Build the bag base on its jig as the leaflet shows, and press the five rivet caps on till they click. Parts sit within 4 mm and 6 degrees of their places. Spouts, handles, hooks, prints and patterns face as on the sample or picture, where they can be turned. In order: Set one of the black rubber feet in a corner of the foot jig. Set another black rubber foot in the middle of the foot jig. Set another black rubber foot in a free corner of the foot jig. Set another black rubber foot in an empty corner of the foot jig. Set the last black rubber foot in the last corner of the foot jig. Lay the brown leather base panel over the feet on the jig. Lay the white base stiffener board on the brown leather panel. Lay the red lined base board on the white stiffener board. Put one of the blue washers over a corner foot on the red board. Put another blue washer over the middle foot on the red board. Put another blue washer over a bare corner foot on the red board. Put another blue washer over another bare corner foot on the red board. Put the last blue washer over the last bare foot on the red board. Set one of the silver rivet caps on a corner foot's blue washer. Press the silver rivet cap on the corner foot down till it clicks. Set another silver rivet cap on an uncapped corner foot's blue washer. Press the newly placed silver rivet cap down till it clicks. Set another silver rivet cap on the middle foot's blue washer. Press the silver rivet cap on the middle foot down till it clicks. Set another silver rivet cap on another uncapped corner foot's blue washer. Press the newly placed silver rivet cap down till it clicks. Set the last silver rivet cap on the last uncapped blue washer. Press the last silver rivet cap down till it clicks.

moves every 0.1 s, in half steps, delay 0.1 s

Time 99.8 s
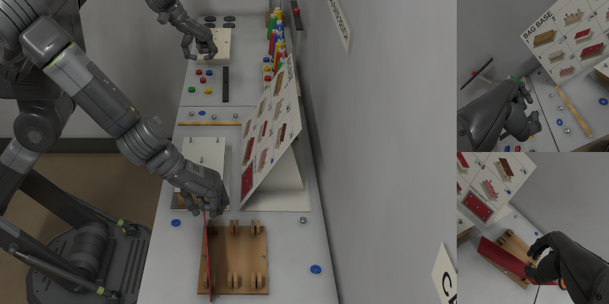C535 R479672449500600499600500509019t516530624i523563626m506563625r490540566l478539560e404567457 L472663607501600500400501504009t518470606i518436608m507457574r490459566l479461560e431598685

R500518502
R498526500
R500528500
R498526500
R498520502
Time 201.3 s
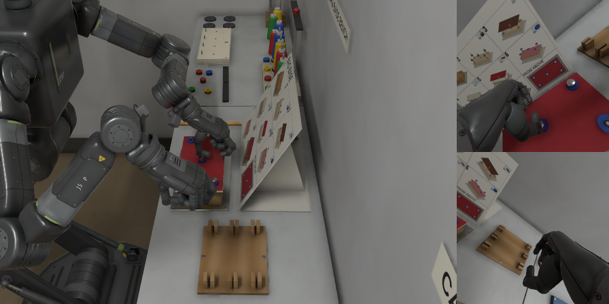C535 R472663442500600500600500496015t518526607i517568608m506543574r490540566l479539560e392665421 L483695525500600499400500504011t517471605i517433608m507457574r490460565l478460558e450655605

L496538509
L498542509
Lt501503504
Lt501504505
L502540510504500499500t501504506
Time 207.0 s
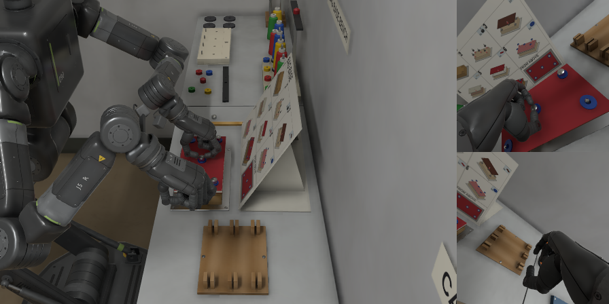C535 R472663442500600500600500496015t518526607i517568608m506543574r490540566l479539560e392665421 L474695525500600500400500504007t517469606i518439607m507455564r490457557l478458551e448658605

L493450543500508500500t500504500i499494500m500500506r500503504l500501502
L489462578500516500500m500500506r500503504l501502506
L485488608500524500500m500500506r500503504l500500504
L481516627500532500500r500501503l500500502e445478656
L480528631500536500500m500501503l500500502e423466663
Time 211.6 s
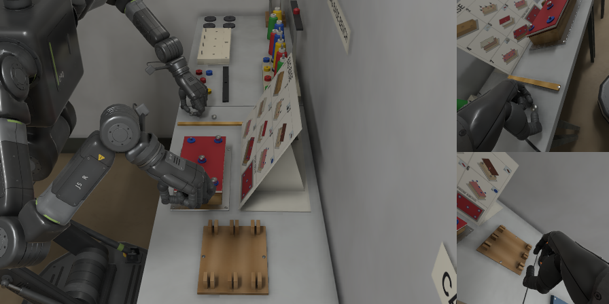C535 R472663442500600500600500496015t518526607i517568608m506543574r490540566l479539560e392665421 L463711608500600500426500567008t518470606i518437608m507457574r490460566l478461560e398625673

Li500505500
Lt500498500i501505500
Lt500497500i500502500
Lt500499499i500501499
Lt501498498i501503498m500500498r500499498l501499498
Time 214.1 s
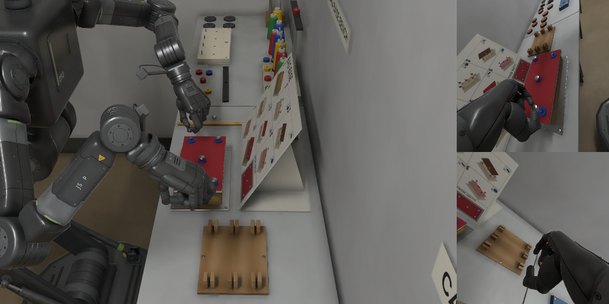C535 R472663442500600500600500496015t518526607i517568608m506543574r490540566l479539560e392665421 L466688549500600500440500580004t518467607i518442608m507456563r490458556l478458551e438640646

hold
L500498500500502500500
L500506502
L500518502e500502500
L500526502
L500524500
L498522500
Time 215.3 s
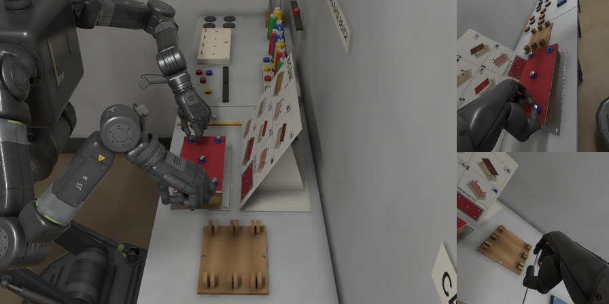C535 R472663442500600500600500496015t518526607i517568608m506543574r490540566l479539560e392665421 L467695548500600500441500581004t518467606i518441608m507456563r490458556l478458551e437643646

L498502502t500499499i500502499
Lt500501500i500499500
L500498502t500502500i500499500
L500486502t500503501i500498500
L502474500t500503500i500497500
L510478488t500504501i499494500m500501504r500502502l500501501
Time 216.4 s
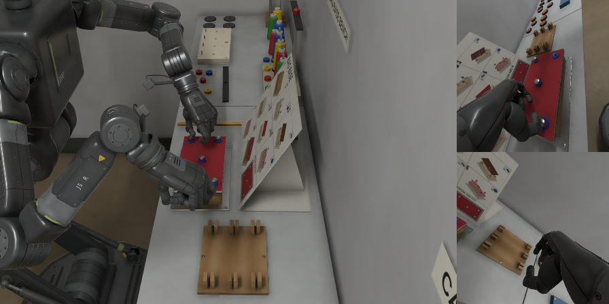C535 R472663442500600500600500496015t518526607i517568608m506543574r490540566l479539560e392665421 L471693542500600500441500581012t518472607i517434608m507457572r490460562l479460556e442643640

L499530504r500500502l500500502
L497532507r500500502
L496536509r500500502
L496540509t500502502r500500502
L498540509
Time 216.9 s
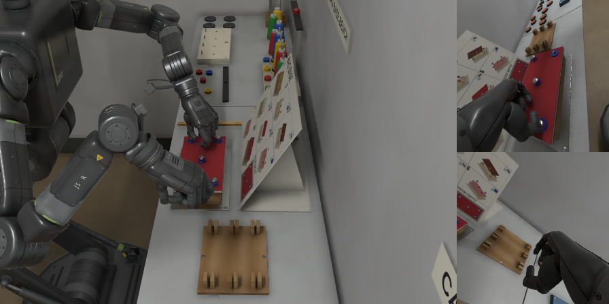C535 R471663442500600500600500496015t518526607i517568608m506543574r490540566l479539560e392665421 L471695542500600500441500581009t517470603i517434608m506457574r490460565l478461559e442644639

Lt500504504
hold
Lt500505506
Lt500505506
L499534506t500503506i500502500
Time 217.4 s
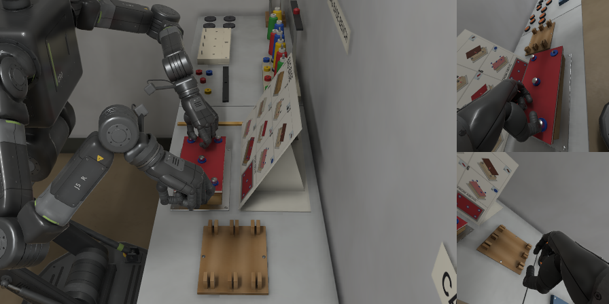C535 R471663442500600500600500496015t518526607i517568608m506543574r490540566l479539560e392665421 L471695542500600501441499581010t517470603i517434608m506457574r490460566l478461559e442644638

L499512504t500501503i500503499
L499490504t501498502i501505498m500499498r500500497l501500498e497492507
L494484511t501501502i500501500m500499501r499500500l500500501e491488516
L484484522i500499501r500500501l500500501e483490526
L476492530e478494531
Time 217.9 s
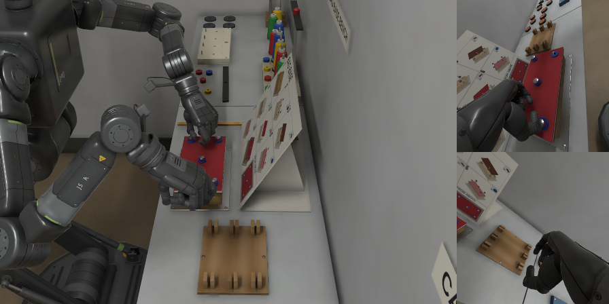C535 R472663442500600500600500496015t518526607i517568608m506543574r490540566l479539560e392665421 L471694543499600501441499581008t518470606i518437607m506456573r490460565l479461559e442643639

L474496530
L480506523
L490516512
L497516505
hold
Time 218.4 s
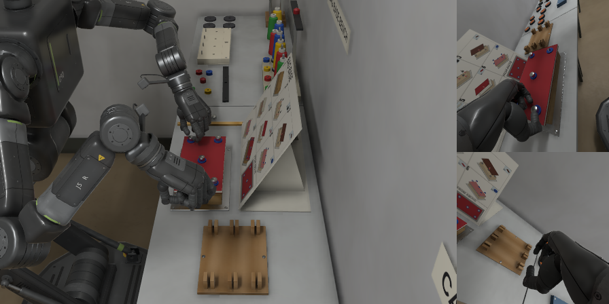C535 R472663442500600500600500496015t518526607i517568608m506543574r490540566l479539560e392665421 L466695548500600500441500581010t518471606i518435608m506456574r490460566l478461560e438643645

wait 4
L498500502
hold
hold
Lt500495500i501505500
hold
Li500506500
Lt500502500i500506500
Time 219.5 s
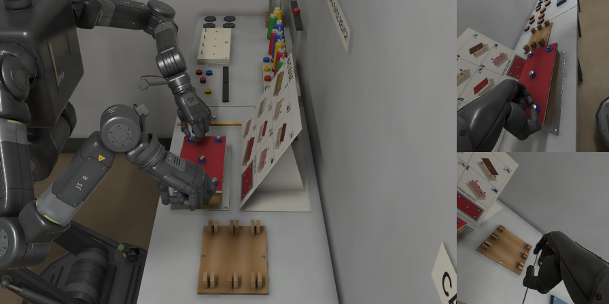C535 R472663442500600500600500496015t518526607i517568608m506543574r490540566l479539560e392665421 L466696548500600500441500581005t518467607i519439608m506456574r490460566l478461560e437643646

Lt500501499i500502498
Lt500498498i500503497m500500498r500500498l501500498
Lt501494497i501504496m500500497r500500497
Lm500500497l501500497
L498496502t500494498i501506498m500500497r500500497
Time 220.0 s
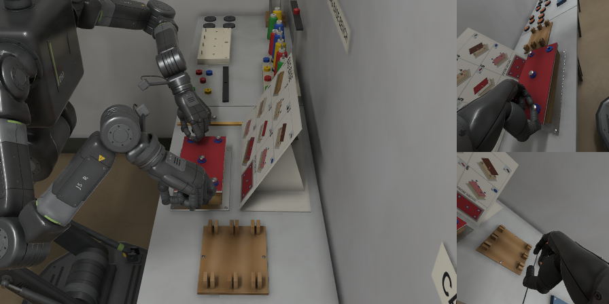C535 R472663442500600500600500496015t518526607i517568608m506543574r490540566l479539560e392665421 L466696548500600500441500581004t518467606i518441607m506456572r490460564l479461558e437643646

L500490502m500500497r500500497l500500498
L500490500m500500497l500500498
L500492500t500494497i501507497m500500497r500500497l500500498
hold
Lt500493497m500500497r500500497l500499498
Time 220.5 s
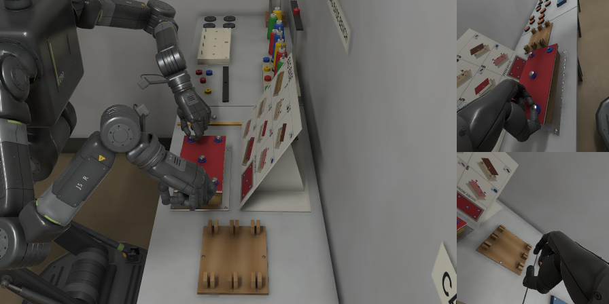C535 R472663442500600500600500496015t518526607i517568608m506543574r490540566l479539560e392665421 L466695548500600500441500581004t518467607i518441608m506456567r491460560l479461554e437643646

hold
Lt500495497i501505497
L498504502t500498499i500502499m500500501r500500501l500501500
L498508502t500501500i500499500m500500502l500501501
Lt500502500
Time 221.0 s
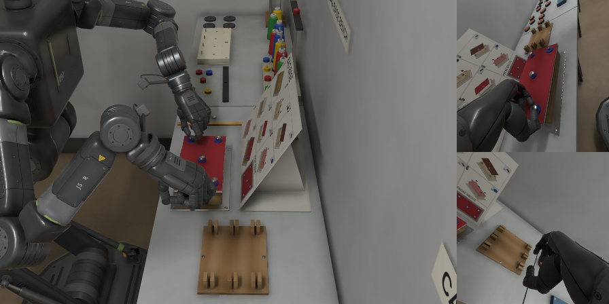C535 R472663442500600500600500496015t518526607i517568608m506543574r490540566l479539560e392665421 L466695548500600500441500581004t517467607i518441609m506456566r491460559l479460553e437643646

L501500504t500503500i500498500
L503492512t500503500i499497500
L505484523500496500500t500506501i499493499m500500501r500500501l500500501
L513488548500484500500t500504500i499491499m500500504r500500503l500500503
L518498574500472500500i500495500m500500505r500500504
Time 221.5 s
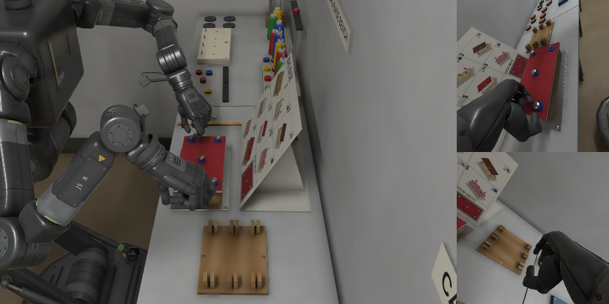C535 R472663442500600500600500496015t518526607i517568608m506543574r490540566l479539560e392665421 L468694553500600500438500578014t517474607i517433608m506456568r491460560l478461555e435641649

L523508595500456500500i500499500m500500505r499500504l500500503
L525514603500446500500r499499503
L525518603500438500500m500500502r500500502l500500502
L527518601500438500500r500500502e453490535
L527518603500436500500l501500501e457486530
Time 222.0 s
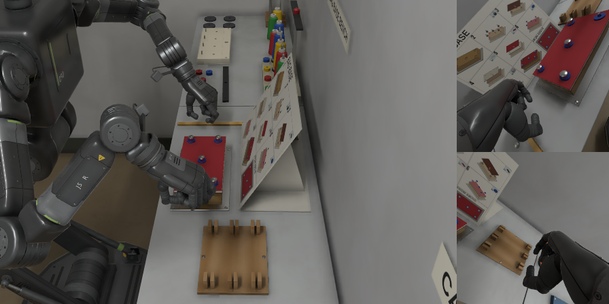C535 R472663442500600500600500496015t518526607i517568608m506543574r490540566l479539560e392665421 L474697578500600500409500542015t517474606i517432608m506456574r490460565l478461559e421639661

L530520606502438500500l501500501
L527524603502450500500
L522528591500464500500
L516526562500482498500
L509522531
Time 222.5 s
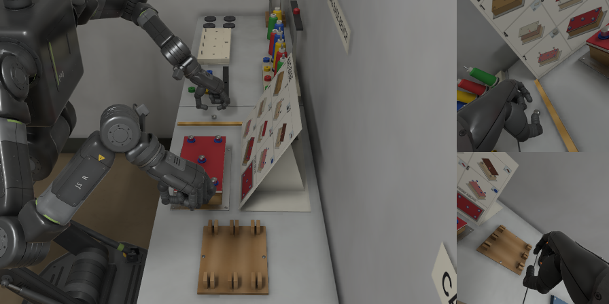C535 R472663442500600500600500496015t518526607i517568608m506543574r490540566l479539560e392665421 L480703600500600500400500505015t517474606i517432608m506456574r490460566l479461559e413637666

L503512512502500500500
hold
L500500500
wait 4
L500500498
hold
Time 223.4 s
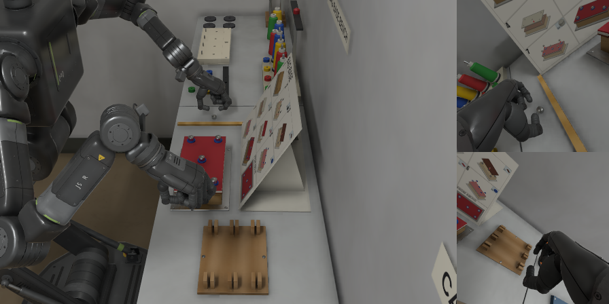C535 R472663442500600500600500496015t518526607i517568608m506543574r490540566l479539560e392665421 L481705603500600500400500504015t517474606i517432608m506456574r490460566l479461559e411637666

L500500498
hold
L500498500
hold
L500504500
L502516500
L500526498
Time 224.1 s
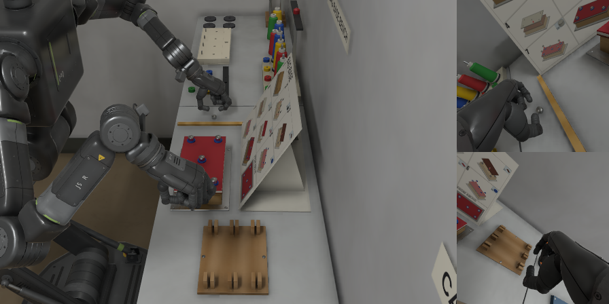C535 R472663442500600500600500496015t518526607i517568608m506543574r490540566l479539560e392665421 L481706602500600500400500504015t517474606i517432608m506456574r490460566l479461559e412637666

L500528498
L500520500
hold
hold
hold
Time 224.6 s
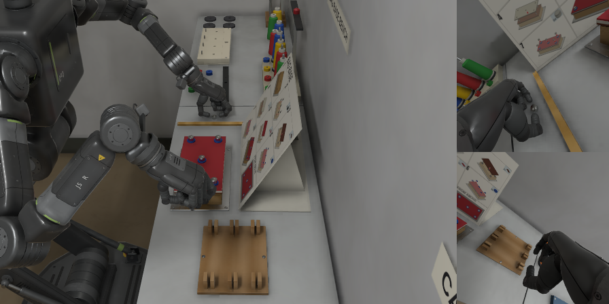C535 R472663442500600500600500496015t518526607i517568608m506543574r490540566l479539560e392665421 L481711602500600500400500504015t517474606i517432608m506456574r490460566l479461559e412640665

Lt500495500i500505500
hold
Li501505500
Lt500498500i501505500
Li501505500
Lt500498500i500505500
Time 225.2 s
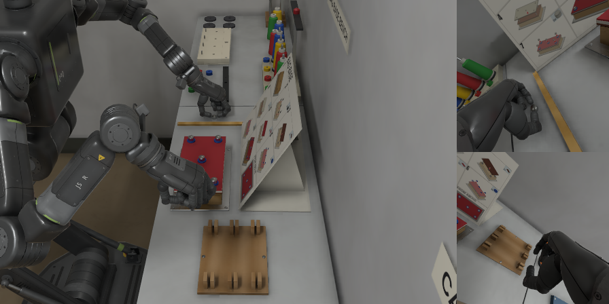C535 R472663442500600500600500496015t518526607i517568608m506543574r490540566l479539560e392665421 L481711602500600500400500504007t517469607i518438608m506456574r490460566l479461559e412640665

Lt500497500i500505500
Lt500500499i500501499
L500500500t501498498i501503497m500500499r500500499l500500499
Lt501497498m500500497r500500497l500500497
L500494500t501496498i501504498
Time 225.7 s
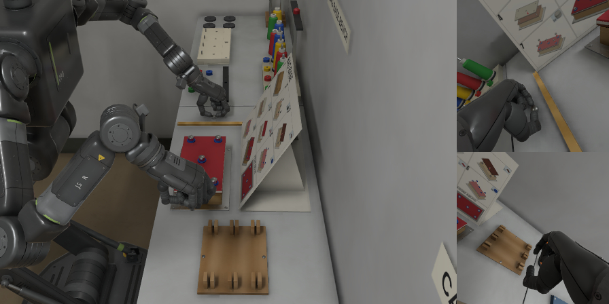C535 R472663442500600500600500496015t518526607i517568608m506543574r490540566l479539560e392665421 L481711602500600500400500504005t517468606i518442608m506456574r490460566l479461559e412640665

L500484500t500497499m500500497r500500497l500500497
L500464492m500500497r500500497l500499498
L497442478t500496498i501505498m500500497l501499498
L491434451t500495497i501506498m500500497r500499497l501499498e528492490
L486438417e551510472
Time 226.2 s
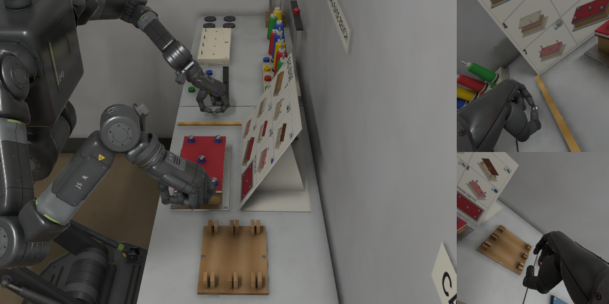C535 R472663442500600500600500496015t518526607i517568608m506543574r490540566l479539560e392665421 L480703599500600500400500504004t518467607i519442608m506456568r490460561l479460555e414638665

L484454391t500494497i501507497m500500497r500499497l500500498e571532449
L481466379e579544431
L480472375m500500497r500499498l500499498e584546416
L479476378e581544404
L479476378e577538395
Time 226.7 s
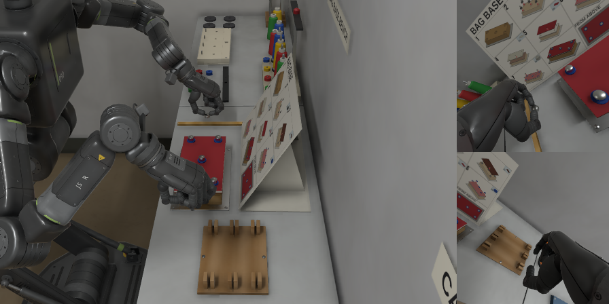C535 R472663442500600500600500496015t518526607i517568608m506543574r490540566l479539560e392665421 L476693574500600500400500504003t518467607i519442608m506456565r490459558l479459552e429645652

L479476378m500499499r499499499e571532386
L479474380e565526377
L479474378e555520371
L479474378e547512369
L479474380498500500500e538500369
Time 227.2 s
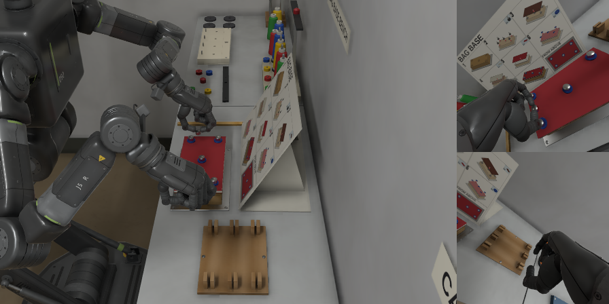C535 R472663442500600500600500496015t518526607i517568608m506543574r490540566l479539560e392665421 L471687540500600501400500504004t518467607i519442608m506455563r490458557l478458551e449653616

L479476378e541470372
L479478380e540446376
L481486385e523456380
L481504396e507472392
L485520423e499480422
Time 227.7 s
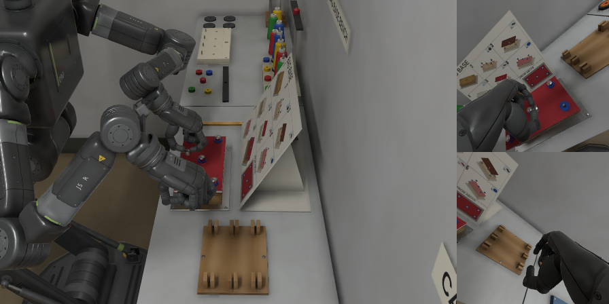C535 R472663442500600500600500496015t518526607i517568608m506543574r490540566l479539560e392665421 L466682512500600500400500504004t518467607i519442608m506455563r490458557l478458551e456646590

L491530461e497492460
L496528491
hold
hold
L500498500
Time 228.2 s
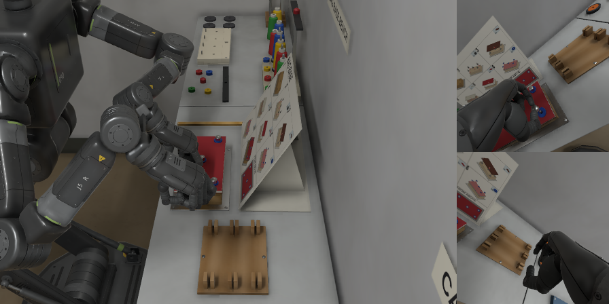C535 R472663442500600500600500496015t518526607i517568608m506543574r490540566l479539560e392665421 L464688501500600500400500504004t518467607i519442608m506455563r490458557l478458551e455645580

hold
hold
hold
hold
L497498505
L497498507
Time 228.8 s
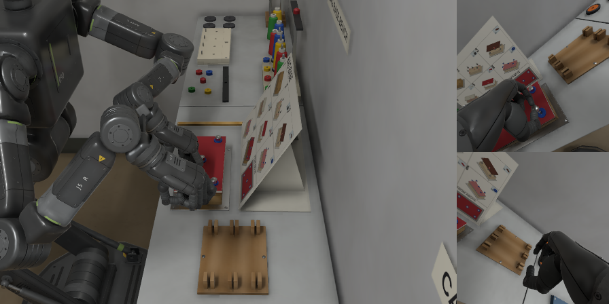C535 R472663442500600500600500496015t518526607i517568608m506543574r490540566l479539560e392665421 L464688501500600500400500504004t518467607i519442608m506455563r490458557l478458551e455645580

hold
hold
hold
L500512502
L500524502
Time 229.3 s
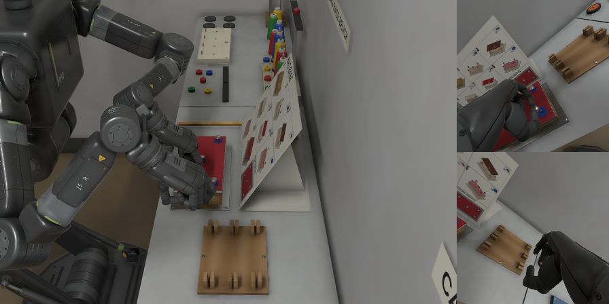C535 R472663442500600500600500496015t518526607i517568608m506543574r490540566l479539560e392665421 L464688502500600500400500504004t518467607i519442608m506455563r490458557l478458551e455645581

L500526502
L500522502
L500518502
L498514502
L498508502
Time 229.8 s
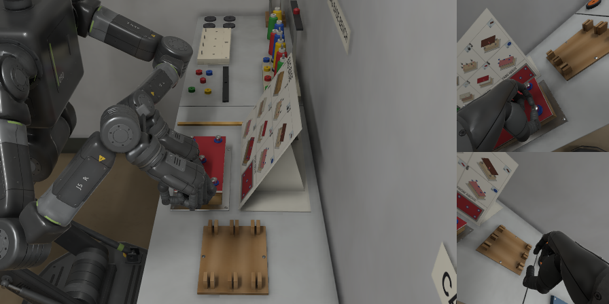C535 R472663442500600500600500496015t518526607i517568608m506543574r490540566l479539560e392665421 L464694502500600500400500504004t518467607i519442608m506455563r490458557l478458551e454648581

hold
hold
Lt501497498i500504498
L498504502t500500501i500501500
Lt500501500i500499500
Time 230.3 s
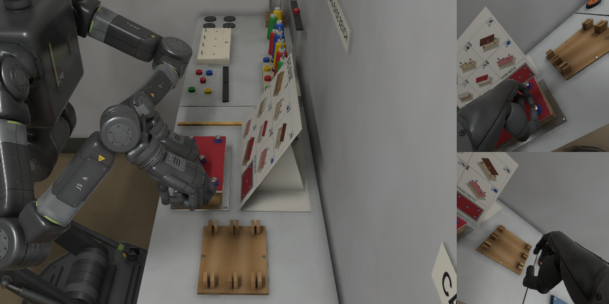C535 R472663442500600500600500496015t518526607i517568608m506543574r490540566l479539560e392665421 L464695502500600500400500504004t518467606i519441608m506455563r490458557l478458551e454648581

L498498502t500503501i500498500
L500486502t500503500i500498500
L502474502t500504500i500497500
L515478501t500504500i499494500m500501504r500501502l500501501
L529492500t500502500m500501506r500502506l501503503e506484499
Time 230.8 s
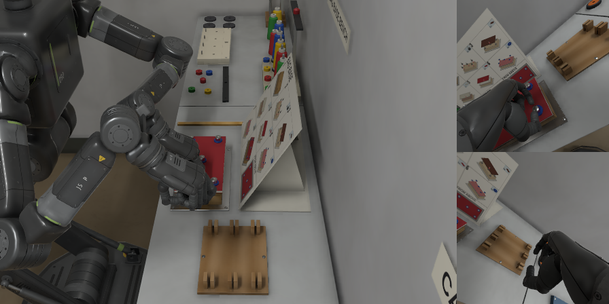C535 R472663442500600500600500496015t518526607i517568608m506543574r490540566l479539560e392665421 L464693502500600500400500504008t517470606i519439608m506455563r490458557l478458551e454647581

L539500500i499497499m500500506l501502505
L539504502m500500506l500501503
L525512503m500500505r500500502l500500502
L509522504m500500504r500500502l500500502
L499530504m500500502
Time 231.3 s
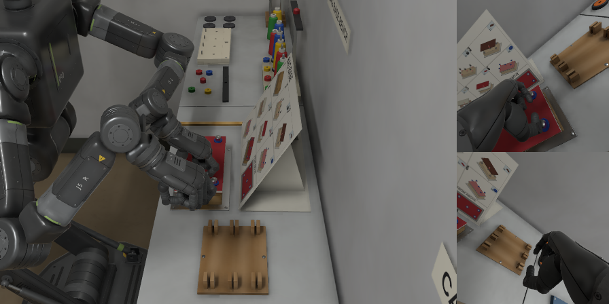C535 R472663442500600500600500496015t518526607i517568608m506543574r490540566l479539560e392665421 L472693501500600500400500504012t518472606i518434607m506456572r490460563l478461556e455645582

L497532507r500500502l500500502
L498538509r500500502
L498542509l501500502
L500542508t500502503i499501501
Li499502501
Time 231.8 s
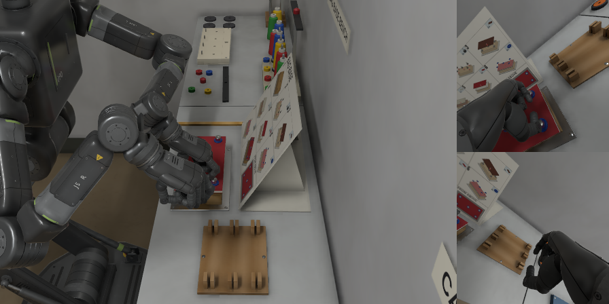C535 R471663442500600500600500496015t518526607i517568608m506543574r490540566l479539560e392665421 L472695501501600498400501505011t517471604i518433607m506456574r490460566l478461559e454647583

Lt501503504
R504500501 L504502501500500500500t501505505i499501501
Lt501506505
Lt501506504
Li500499500
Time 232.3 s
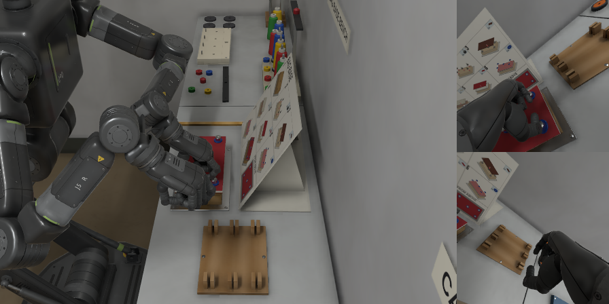C535 R472663442500600500600500496015t518526607i517568608m506543574r490540566l479539560e392665421 L473695501500600498400501505014t516474607i517433608m506456574r490460566l479461560e454647583

hold
L497504503
Lt502501501
L497502503t501497499i500503499
L495498503504498499500t501497498
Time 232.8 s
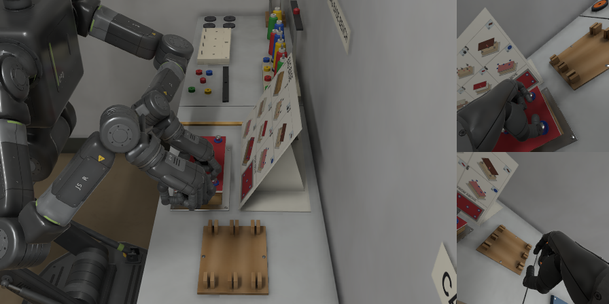C535 R472663442500600500600500496015t518526607i517568608m506543574r490540566l479539560e392665421 L473694501500600498400500505016t517475608i517432608m506456574r490460566l479461560e454647583

L489496505t501492496i501507497m500500498r500500498l500500498
L480494502504498499500t501489495i502510495m500500497r500500497l500500497
L470494503502500500500t501490496i502509496m500500497l501500497
L462494502t500494499i501505499m500500497r500500497l501499497
L460498503t499507504i498493504m500500502r500500502l500500502
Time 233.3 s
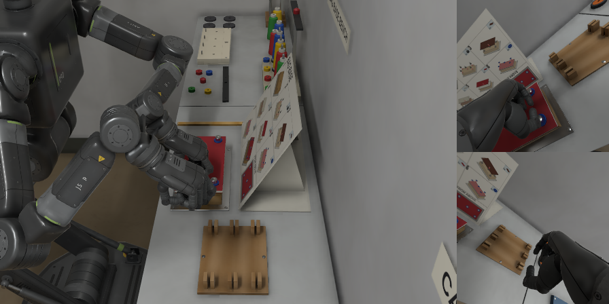C535 R472663442500600500600500496015t518526607i517568608m506543574r490540566l479539560e392665421 L468694501500600501400500504000t518462603i519444604m506456570r490460563l479461556e454648581

L472508502m500500502r500500502l500500503
L484518502e497504495
L494514501m500500502r500500502e499500496
Lt500501500l500500501
Lm500500502r500500501
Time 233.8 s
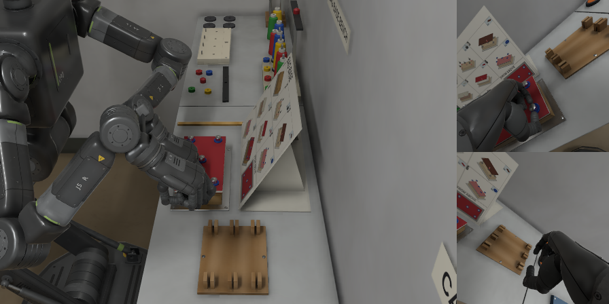C535 R472663442500600500600500496015t518526607i517568608m506543574r490540566l479539560e392665421 L464696501501600501400501504009t517470607i518436608m506456573r490460566l479461559e453649581

hold
Lt500499500
Lt500495500i500505500
hold
Li501505500
Lt500502499i500501499
Lt501500498i501502498m500500499r500500499l500500499
Lt501497497i501505497m500500497r500500497l501500497
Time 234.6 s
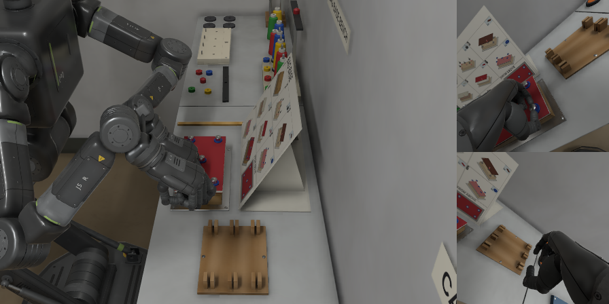C535 R472663442500600500600500496015t518526607i517568608m506543574r490540566l479539560e392665421 L464696501500600501400500504006t517468606i518439608m506457574r490460566l479461560e453649581

Lt501495498
Lm500500497r500500497l501499497
L498496502t500495499i501506498m500500497r500500497l501500497
L498490502m500500497l500500498
Lt500495498m500500497r500500497l500500498
